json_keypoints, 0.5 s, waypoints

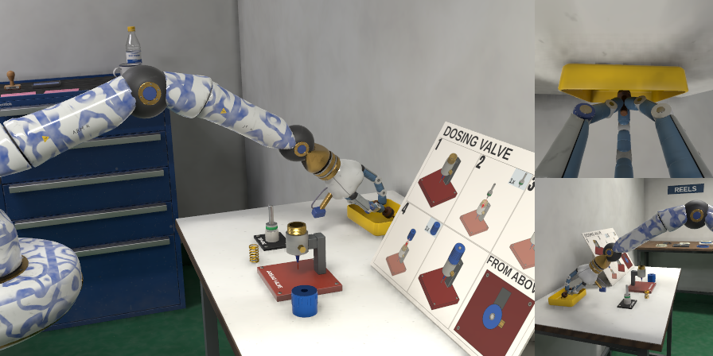R 867 20 867, 77 2 -64, 30 87 38, 4, tips 0 -10 146, 9 5 146, -8 5 147. Camera 144 -1215 1351, 34 90 -28, 93 -36 -4
{"arm": {"points": [775.3, 18.2, 944.1, 863.5, 10.0, 862.4, 870.7, 30.8, 871.4], "thumb": [0.0, -9.9, 146.4], "index": [9.2, 4.7, 146.3], "middle": [-8.1, 4.9, 146.7]}}

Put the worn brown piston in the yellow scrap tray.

{"arm": {"points": [775.6, 18.4, 944.1, 863.9, 11.2, 862.5, 870.6, 29.9, 870.9], "thumb": [0.0, -10.4, 145.9], "index": [9.2, 4.7, 146.4], "middle": [-8.2, 5.0, 146.8]}}
